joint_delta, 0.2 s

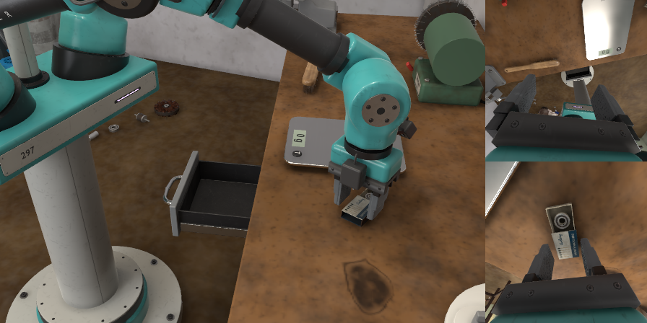R joints -19 70 59 -21 59 -53, 781 -6 833, 0 1 -100, 100 -10 0, 48. L joints -7 22 97 -22 65 17, 595 303 1097, 0 0 -100, 0 -100 0, 94. Camera 974 -645 1365, -44 68 -58, 84 54 0

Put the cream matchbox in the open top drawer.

R503513490499502504500
